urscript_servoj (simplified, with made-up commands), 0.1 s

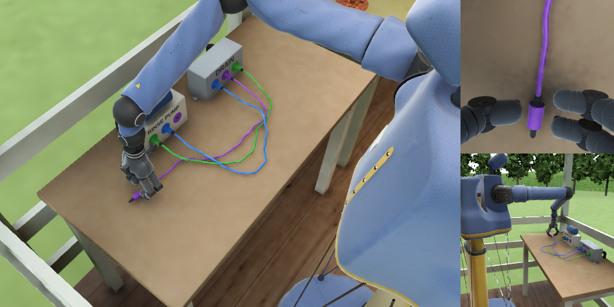R joints 93 14 -118 87 -58 4 3, 805 37 33, 3 8 -100, -95 32 0, 28, tips 0 -26 159, 15 25 160, -15 25 160. Torso joints 881. Base. Camera 242 642 1274, 22 -55 -81, -93 -37 0
servoj([1.6310, 0.2378, -2.0659, 1.5160, -1.0088, 0.0767, 0.0468])
rq_move(208)
set_thumb([0.000, -0.026, 0.159])
set_index([0.015, 0.025, 0.160])
set_middle([-0.015, 0.025, 0.160])
set_torso([0.881])
set_base([0.000, 0.000, 0.0000])

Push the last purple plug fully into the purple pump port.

servoj([1.6191, 0.2250, -2.0838, 1.4966, -0.9878, 0.0756, 0.0435])
rq_move(222)
set_thumb([0.000, -0.021, 0.159])
set_index([0.015, 0.021, 0.160])
set_middle([-0.015, 0.020, 0.160])
set_torso([0.878])
set_base([0.000, 0.000, -0.0002])
